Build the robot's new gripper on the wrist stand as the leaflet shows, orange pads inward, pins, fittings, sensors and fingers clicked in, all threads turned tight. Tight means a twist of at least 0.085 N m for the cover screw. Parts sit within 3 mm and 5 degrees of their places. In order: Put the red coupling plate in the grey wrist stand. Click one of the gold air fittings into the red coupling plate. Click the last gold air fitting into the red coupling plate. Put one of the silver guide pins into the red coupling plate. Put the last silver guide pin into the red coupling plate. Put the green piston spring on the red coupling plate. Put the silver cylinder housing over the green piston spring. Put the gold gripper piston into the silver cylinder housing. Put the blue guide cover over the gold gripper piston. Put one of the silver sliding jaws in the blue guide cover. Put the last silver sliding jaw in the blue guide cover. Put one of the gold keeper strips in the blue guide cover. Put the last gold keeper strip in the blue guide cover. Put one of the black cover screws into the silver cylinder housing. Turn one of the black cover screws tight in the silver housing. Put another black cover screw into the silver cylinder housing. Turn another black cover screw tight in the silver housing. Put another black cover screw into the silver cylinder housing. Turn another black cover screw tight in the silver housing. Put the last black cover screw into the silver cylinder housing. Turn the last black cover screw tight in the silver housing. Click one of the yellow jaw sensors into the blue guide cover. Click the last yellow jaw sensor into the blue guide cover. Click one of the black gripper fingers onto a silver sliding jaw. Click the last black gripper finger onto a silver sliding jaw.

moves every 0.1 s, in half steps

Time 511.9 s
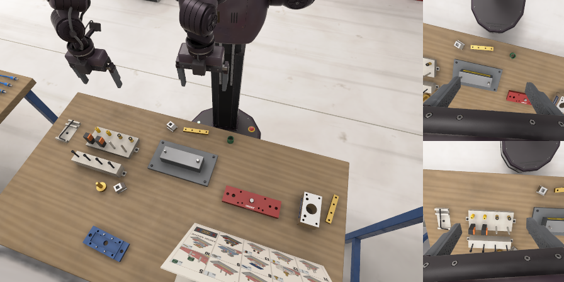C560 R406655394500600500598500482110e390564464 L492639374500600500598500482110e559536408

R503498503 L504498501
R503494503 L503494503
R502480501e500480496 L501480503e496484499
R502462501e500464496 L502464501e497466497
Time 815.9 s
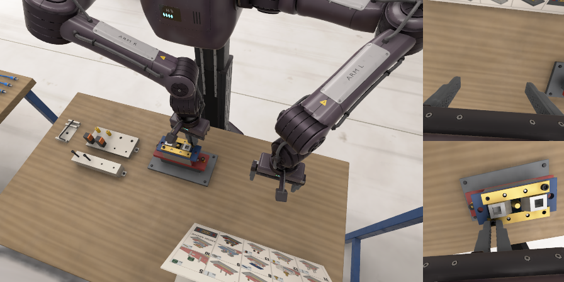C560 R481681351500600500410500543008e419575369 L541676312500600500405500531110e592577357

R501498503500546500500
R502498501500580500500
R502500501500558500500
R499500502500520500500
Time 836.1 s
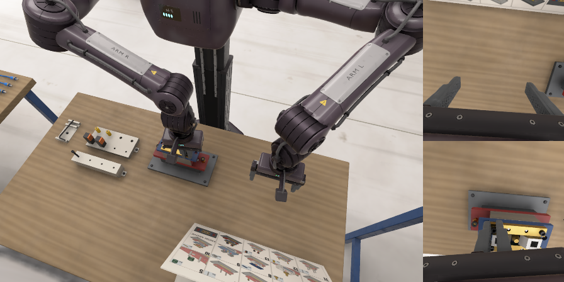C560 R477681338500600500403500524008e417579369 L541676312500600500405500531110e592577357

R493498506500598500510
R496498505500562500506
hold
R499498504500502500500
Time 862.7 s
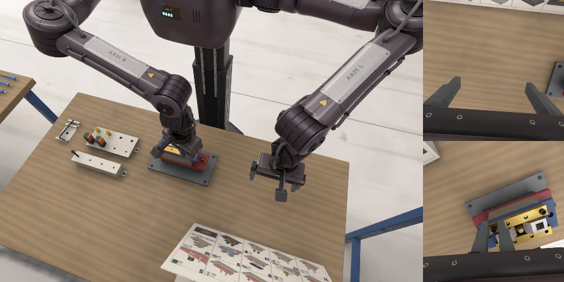C560 R476681339500600500418500558014e415583369 L541676312500600500405500531110e592577357

R501500503500454500500
R504498501500414500500
R504498501500396500500
R506498502500392500500e522466500
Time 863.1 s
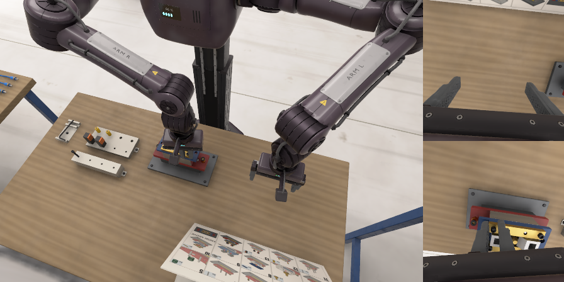C560 R477681338499600500400499496014e418579368 L541676312500600500405500531110e592577357

R505498504501392498500
R502498505501402498486
R500498504500440500500
R500498504500480500500
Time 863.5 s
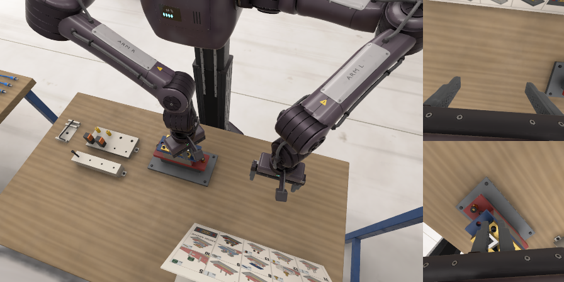C560 R478681339500600500419500442010e421573369 L541676312500600500405500531110e592577357

hold
hold
hold
R499498502500508500500
R497498501498546499500
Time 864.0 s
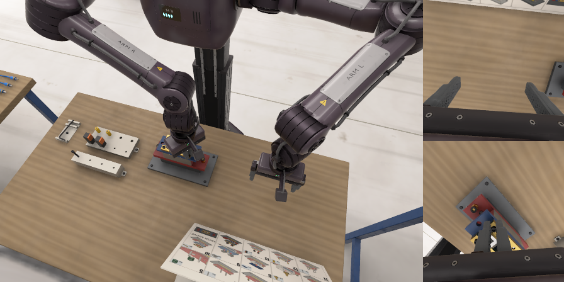C560 R478681339500600500418500442008e421573369 L541676312500600500405500531110e592577357

R494498500498586499500e486522499
R493498502500604500500
R492498503500606500500
R492498503498606499500
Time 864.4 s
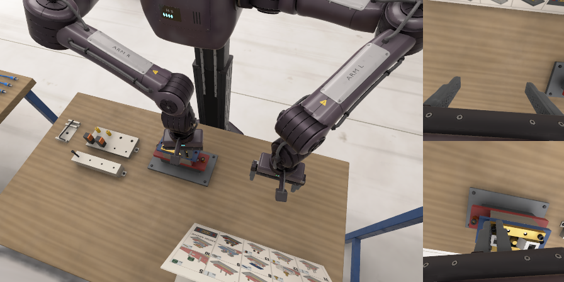C560 R477681338500600500401500514008e417579369 L541676312500600500405500531110e592577357

R494498504500600500510
R496498505500562500506
R497498503
hold
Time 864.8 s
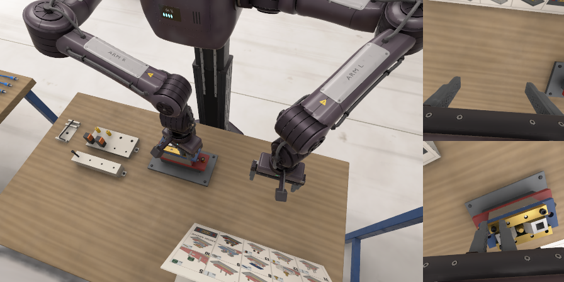C560 R476681339500600500419500558017e415584369 L541675312500600500405500531110e592577357

R499500504500492500500
R501500503500454500500
R504498501500414500500e520472497
R506498502500396500500
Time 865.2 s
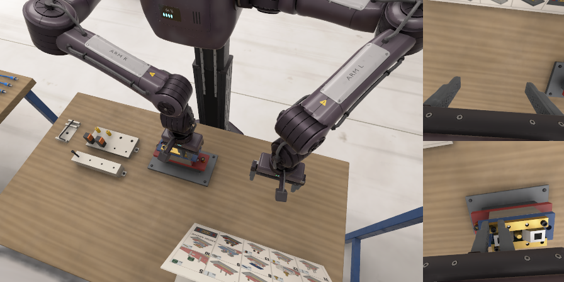C560 R477681338500600500404500527014e417581368 L541676312500600500405500531110e592577357

R506498502500392500500
R505498504500392500500
R504498506501402498486
R502498505501440498500
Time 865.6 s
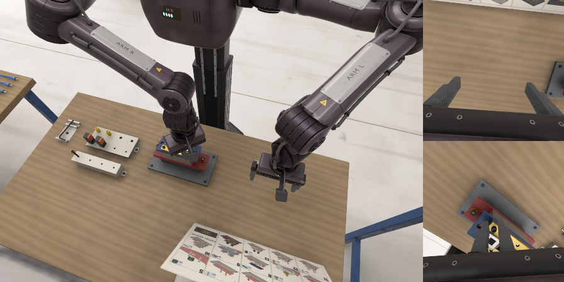C560 R478681339500600500414500449014e421574369 L541676312500600500405500531110e592577357

R499498502500480500500
hold
hold
hold
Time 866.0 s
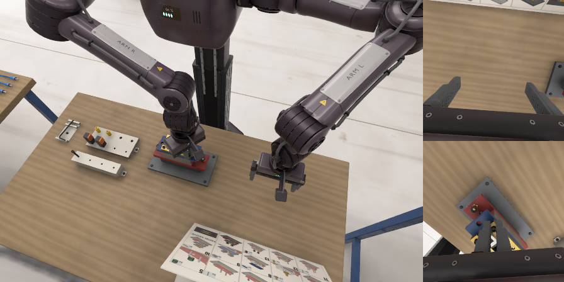C560 R478681339500600500419500442008e421573369 L541676312500600500405500531110e592577357

R495500502498546499500e496514499
R493500502498592499500
R493500502500606500500
R492500503500606500500
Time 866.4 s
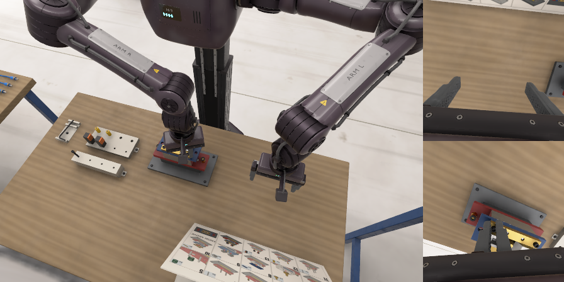C560 R478681338500600500400500493008e418578368 L541676312500600500405500531110e592577357

R492500503500608500500
R493500506500600500510e489526500
R496500505500562500507
hold
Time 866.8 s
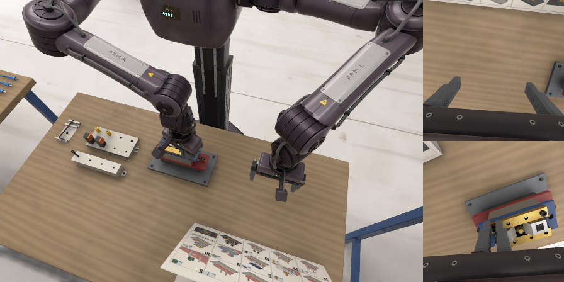C560 R476681339500600500418500557008e415583369 L541675312500600500405500531110e592577357

R499500504500502500500
hold
hold
R499498502500492500500
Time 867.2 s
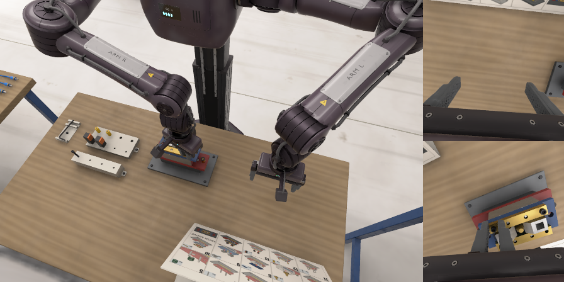C560 R476681339500600500418500558015e415583369 L541676312500600500405500531110e592577357

R501498503500454500500
R504498501500414500500
R504498501500396500500
R504498501498394499500
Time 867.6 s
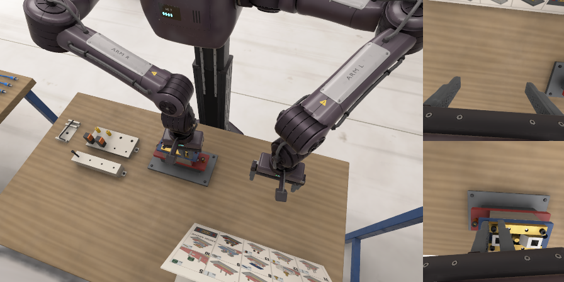C560 R477681338500600500400500506015e418579368 L541676312500600500405500531110e592577357

R505498504500392500500
R505498504500400500485e525466501
R503498503501440498500
R499498504501480498500
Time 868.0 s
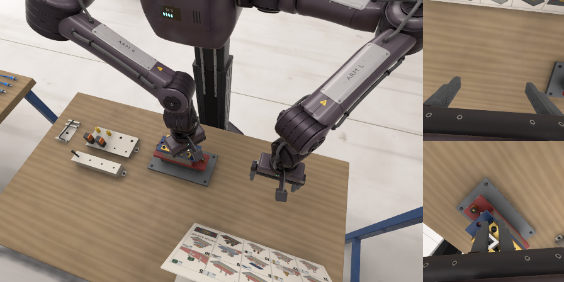C560 R478681339500600500418500443015e422573369 L541676312500600500405500531110e592577357

hold
hold
hold
R497498503499508502500
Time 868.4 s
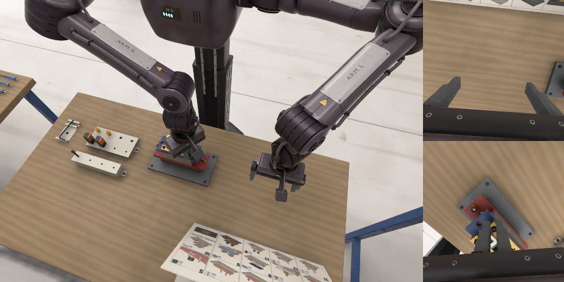C560 R478681339500600500419500441009e421572369 L541676312500600500405500531110e592577357

R495498502499546502500
R493498502500586500500
R493498502500604500500
R492498503500606500500
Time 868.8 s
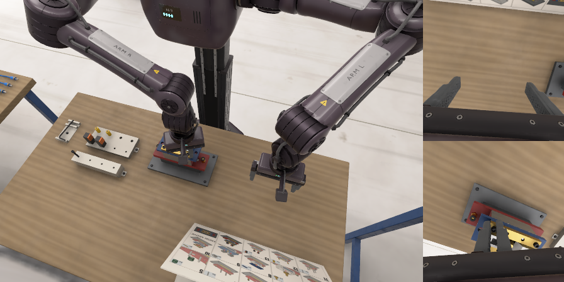C560 R478681338500600500400500493009e418578368 L541676312500600500405500531110e592577357

R492498503498608499500
R493498506500600500510e489526500 Le497500497
R496498505500560500506
R497498503500520500500
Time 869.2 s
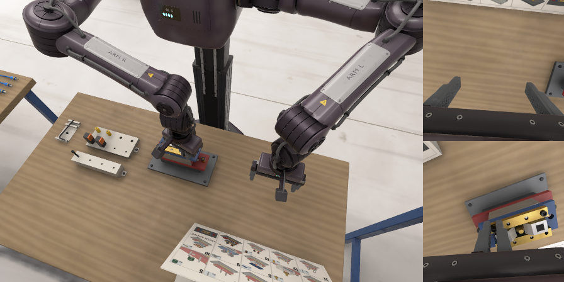C560 R476681339500600500418500557009e415583369 L541676312500600500405500531110e592577357

hold
hold
R499498504
R500498504500492500500
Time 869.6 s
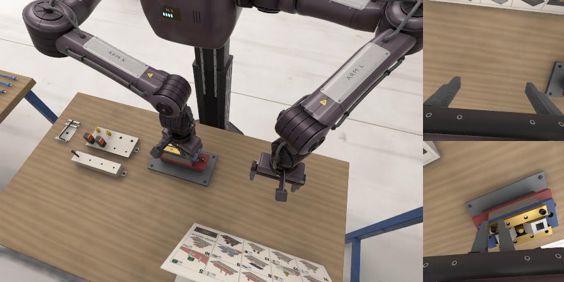C560 R476681339500600500419500558015e415584369 L541676312500600500405500531110e592577357

R503498503500454500500
R504500501500412500500
R504500501500396500500
R506498502500394500500
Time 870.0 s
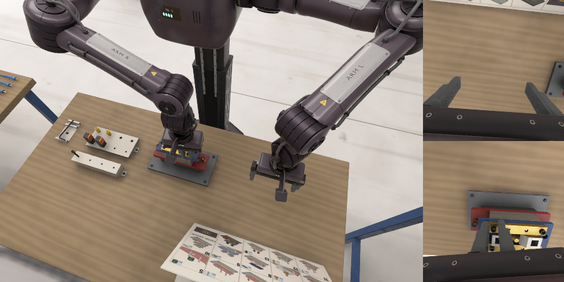C560 R477681338500600500401500517015e417579368 L541676312500600500405500531110e592577357

R505498504500392500500e523462501
R502498505500400500485
R500498504500440500500
R501498503499480497500
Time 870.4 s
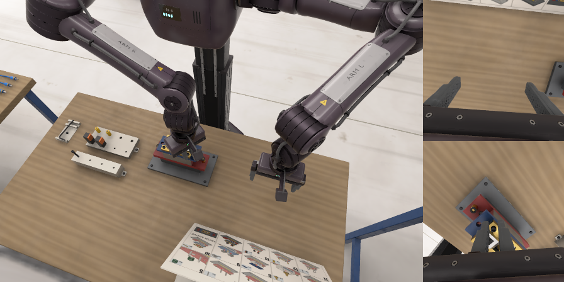C560 R478681339499600500418500443009e422573369 L541676312500600500405500531110e592577357

hold
R497498501500508500500
R496498500500548500500
R494498500500588500500
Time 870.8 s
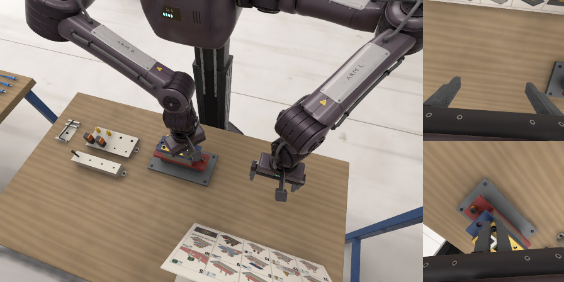C560 R478681339500600500411500455009e420574369 L541676312500600500405500531110e592577357

R493498502500604500500
R493498502498606499500
R492498503498606499500e487532501
R494498504500598500510
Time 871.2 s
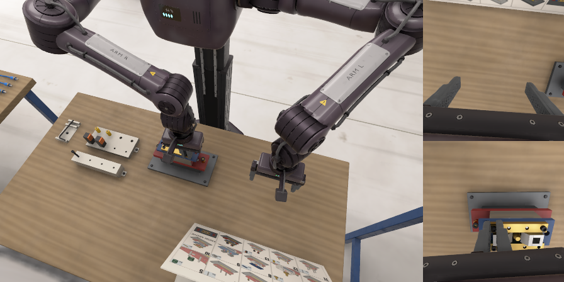C560 R477681339500600500406500534009e416582369 L541676312500600500405500531110e592578357

R494498504500562500506
hold
hold
R499498504500492500500
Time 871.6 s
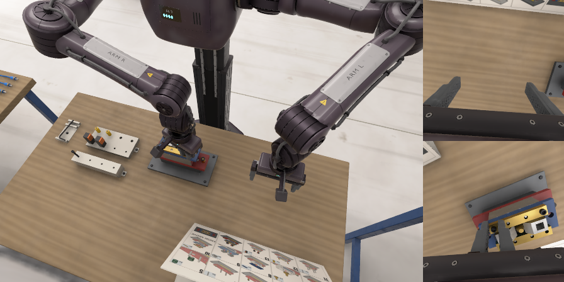C560 R476681339500600500419500558015e414584369 L541676312500600500405500531110e593578357

R501500503500454500500
R506500502500412500500
R506498502500396500500e527464498
R506498502500394500500
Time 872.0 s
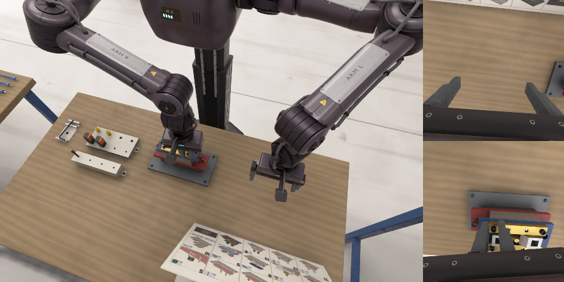C560 R477681338500600500400500506015e417579369 L541676312500600500405500531110e593578357

R505498504500394500500
R504498506500400500485
R500498504500438500500
hold
